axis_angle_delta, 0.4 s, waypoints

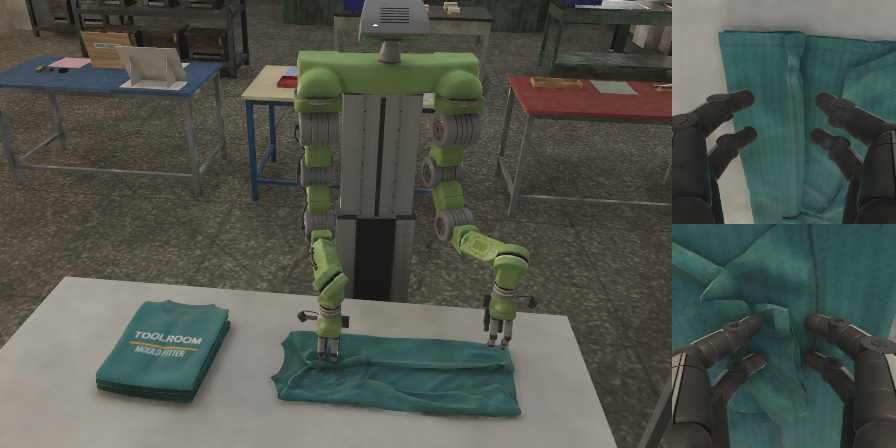R 415 -160 28, -1 0 -100, -99 12 1, 34, tips 18 -25 147, 18 25 146, -18 25 147, -18 -25 146. L 439 297 114, 0 -1 -100, 99 -12 0, 50, tips 18 33 146, 18 -33 147, -18 -33 146, -18 33 146. Base. Camera 1594 -169 1160, -86 2 -51, 1 100 1

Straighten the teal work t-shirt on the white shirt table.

right position: 0.0 -0.1 0.2; rotation: 0.22 -0.97 -0.01 0.2; gripper: 2.8; thumb: 0.0 0.4 0.0; index: 0.0 -0.3 0.0; middle: 0.0 -0.4 0.0; ring: 0.0 0.4 0.0
left position: 0.0 0.0 0.0; gripper: 5.0; thumb: 0.0 0.0 0.0; index: 0.0 0.0 0.0; middle: 0.0 0.0 0.0; ring: 0.0 0.0 0.0
base: 0.0 0.0 0.0
